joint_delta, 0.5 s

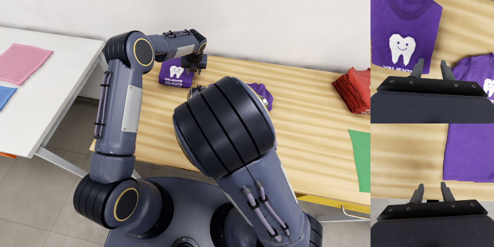R joints -73 58 -46 109 34 43 3, 356 38 913, 1 0 -100, 14 -99 1, 44. L joints -7 64 7 58 -40 50 38, 689 116 912, 31 4 -95, 13 -99 1, 44. Torso joints 549. Base. Head 12 60. Camera 36 21 1546, 49 10 -87, 21 -98 0

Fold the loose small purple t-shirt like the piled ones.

R497500500501500500502500 L500497500505500498501500 B521414429 E500500
